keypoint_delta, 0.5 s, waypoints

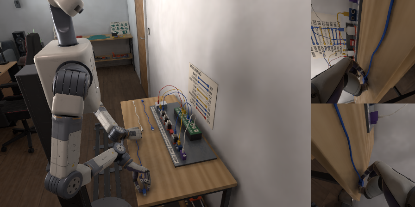R -88 838 673, 16 70 -69, 98 -3 20, 12, tips 13 28 124, 15 66 126, 7 44 74, -10 41 66, -21 39 59. L -160 838 1074, -9 71 70, -99 3 -16, 11, tips 13 -28 124, 15 -65 125, 6 -43 75, -10 -41 66, -22 -39 60. Base. Camera 850, -2 48 88, 100 4 0

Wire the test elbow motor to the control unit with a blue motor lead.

R500501499509500502492501499t502505500i501492500m500500500r500500500l499500499 L500501501508500501491500498t502494501i500504500m500500500r499500500l501500500 B500500500
